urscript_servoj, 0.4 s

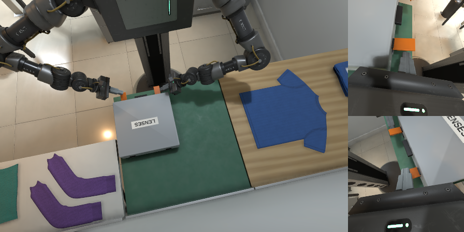R joints 35 76 -93 132 -15 -7 -146, 254 -234 75, 13 72 -68, 98 -18 -1, 0. L joints 49 32 -108 116 -15 -17 -138, 262 -12 21, -11 -78 -62, -99 13 1, 0. Torso joints 810. Base. Camera 731 -36 1008, -29 6 -96, 22 97 -1
servoj([0.6171, 1.3267, -1.6185, 2.3020, -0.2557, -0.1248, -2.5543]) # right
rq_move(255) # right
servoj([0.8487, 0.5584, -1.8834, 2.0228, -0.2643, -0.3018, -2.4147]) # left
rq_move(255) # left
set_torso([0.810])
set_base([0.000, 0.000, 0.0000])

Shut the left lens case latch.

servoj([0.5838, 1.2661, -1.6875, 2.2350, -0.1704, -0.1529, -2.6216]) # right
servoj([0.9616, 0.5516, -1.8794, 2.2612, -0.4068, -0.6230, -2.1149]) # left
set_torso([0.809])
set_base([0.000, 0.000, 0.0004])
